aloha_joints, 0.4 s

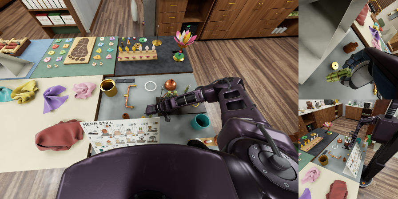R joints 65 36 -123 103 30 -16 13, 358 -32 110, 18 0 -98, 1 100 0, 17, tips 12 25 104, 21 54 106, 5 55 105, -8 35 49, -18 34 44. Torso joints 833. Base. Camera 116 -7 776, 47 -3 -88, -7 -100 0
[1.134, 0.629, -2.139, 1.797, 0.519, -0.285, 0.225, 0.21, 0.012, 0.025, 0.104, 0.021, 0.054, 0.106, 0.005, 0.055, 0.105, -0.008, 0.035, 0.049, -0.018, 0.034, 0.044, 0.833, 0.000, 0.000, 0.000]

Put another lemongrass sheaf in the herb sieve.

[1.183, 0.926, -2.105, 2.033, 0.503, -0.350, 0.252, 0.03, 0.014, 0.037, 0.101, 0.019, 0.046, 0.104, 0.005, 0.049, 0.103, -0.008, 0.035, 0.048, -0.018, 0.035, 0.043, 0.833, 0.000, 0.000, 0.000]
